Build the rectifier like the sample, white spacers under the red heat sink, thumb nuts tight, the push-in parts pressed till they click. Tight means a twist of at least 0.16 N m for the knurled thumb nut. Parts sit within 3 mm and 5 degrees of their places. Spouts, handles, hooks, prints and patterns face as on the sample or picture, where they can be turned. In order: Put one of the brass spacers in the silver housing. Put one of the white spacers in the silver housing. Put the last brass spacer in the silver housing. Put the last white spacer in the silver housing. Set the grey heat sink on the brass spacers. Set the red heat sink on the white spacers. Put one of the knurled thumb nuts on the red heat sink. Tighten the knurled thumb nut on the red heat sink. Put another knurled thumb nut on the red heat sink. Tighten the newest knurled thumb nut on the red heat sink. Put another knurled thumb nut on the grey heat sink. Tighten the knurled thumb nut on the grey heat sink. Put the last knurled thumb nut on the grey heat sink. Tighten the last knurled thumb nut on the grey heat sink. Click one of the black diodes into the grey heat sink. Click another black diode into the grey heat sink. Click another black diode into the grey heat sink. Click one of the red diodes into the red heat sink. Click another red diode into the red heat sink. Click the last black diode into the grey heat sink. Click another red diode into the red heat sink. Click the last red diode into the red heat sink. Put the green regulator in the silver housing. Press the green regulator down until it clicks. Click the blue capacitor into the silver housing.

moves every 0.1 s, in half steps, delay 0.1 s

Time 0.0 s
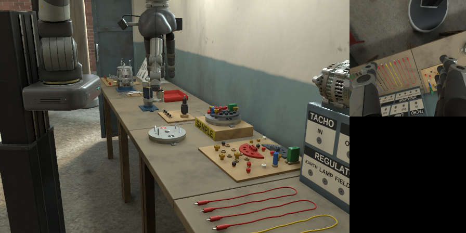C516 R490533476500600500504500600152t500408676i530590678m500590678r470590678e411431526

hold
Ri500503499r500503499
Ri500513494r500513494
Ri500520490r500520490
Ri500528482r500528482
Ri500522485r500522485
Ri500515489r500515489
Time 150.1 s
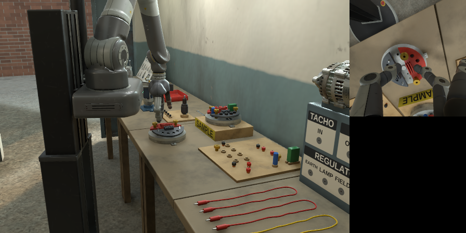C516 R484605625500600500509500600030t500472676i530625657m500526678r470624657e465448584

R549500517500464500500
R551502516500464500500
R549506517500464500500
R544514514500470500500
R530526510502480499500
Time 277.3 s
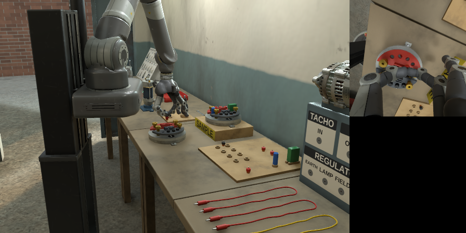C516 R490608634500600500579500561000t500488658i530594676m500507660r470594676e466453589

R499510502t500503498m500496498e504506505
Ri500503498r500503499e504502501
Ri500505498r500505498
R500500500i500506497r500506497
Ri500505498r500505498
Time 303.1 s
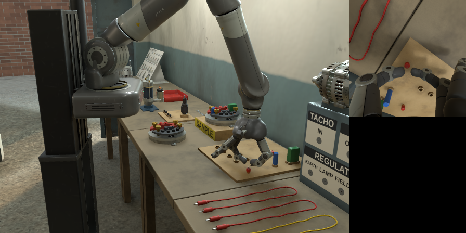C516 R565620524500600501421499561011t500482658i530623658m500516660r470623658e519465509

R499512498499500498500t500504500m500495500
R499510498t500504500m500495500
R500506500t500504500m500495500
Rt500504500m500496500
R500500500t500500499m500499499
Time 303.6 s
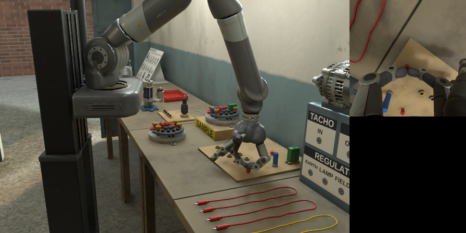C516 R565623523500600500421500561000t500488658i530625657m500509660r470623658e521467509

R500502500t500501498i500497503m500497498r500499500
Rt500502498i500494505m500495497r500497502
R500502500i500493506r500496503
R500502500i500493506r500499501
R500504500i500493505r500501499
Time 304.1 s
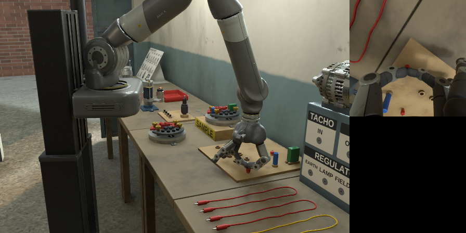C516 R565623523500600500421500561000t500488657i530619662m500507659r470615665e521467509

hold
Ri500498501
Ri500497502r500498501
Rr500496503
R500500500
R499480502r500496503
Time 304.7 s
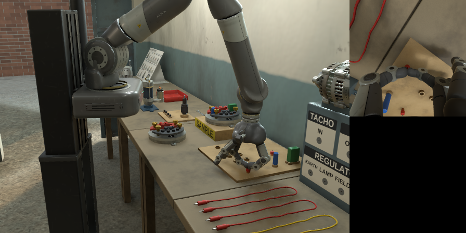C516 R565623523500600500421500561000t500488657i530611668m500507659r470614666e521467509

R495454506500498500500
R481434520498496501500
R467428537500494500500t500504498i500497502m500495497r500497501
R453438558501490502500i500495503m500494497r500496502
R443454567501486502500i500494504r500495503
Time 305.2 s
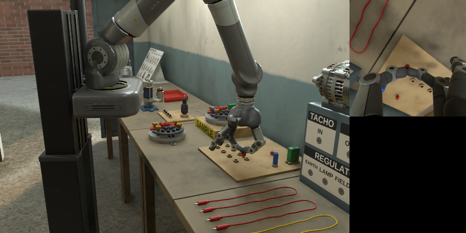C516 R558607532501600500417500556000t500488658i530608669m500507659r470609669e510454513

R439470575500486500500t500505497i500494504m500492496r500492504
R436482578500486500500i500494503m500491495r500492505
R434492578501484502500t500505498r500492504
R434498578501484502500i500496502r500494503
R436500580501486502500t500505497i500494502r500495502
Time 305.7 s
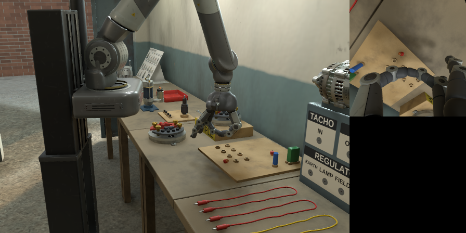C516 R542602551501600500411501545000t500489657i530601673m500506659r470599674e503447523

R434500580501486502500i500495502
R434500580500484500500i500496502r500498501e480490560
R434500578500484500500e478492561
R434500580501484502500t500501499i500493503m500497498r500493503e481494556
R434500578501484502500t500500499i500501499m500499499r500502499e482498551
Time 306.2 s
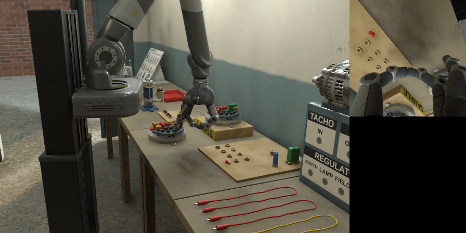C516 R523603573501600499405501532000t500489657i530595676m500507660r470595676e498444539

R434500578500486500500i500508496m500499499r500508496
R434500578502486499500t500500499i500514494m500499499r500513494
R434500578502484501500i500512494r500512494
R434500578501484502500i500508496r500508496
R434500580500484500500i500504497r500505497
